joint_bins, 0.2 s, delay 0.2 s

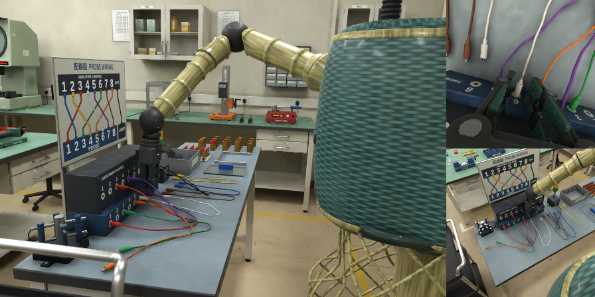R joints 116 29 38 104 -75 -48 58, 744 -156 78, 5 1 -100, -3 100 1, 27. Torso joints 688. Base. Camera 256 945 492, 19 -95 -22, -98 -21 3

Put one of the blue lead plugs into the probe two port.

137 137 128 131 133 120 121 60 128 128 128 128
